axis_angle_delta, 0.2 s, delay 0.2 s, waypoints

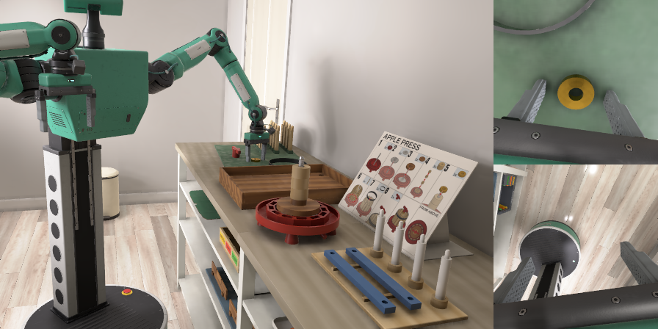R 463 -327 321, 0 0 -100, 0 -100 0, 110. L 221 708 23, 1 -1 -100, -26 -97 0, 74. Base. Camera 1496 -883 530, -62 74 -26, 76 65 5

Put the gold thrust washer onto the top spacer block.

right position: 0.0 0.0 0.0; rotation: 0.58 -0.81 -0.05 0.1
left position: 0.0 0.0 0.1; rotation: -0.54 -0.65 -0.53 0.9; gripper: 3.6
base: 0.0 0.0 0.0
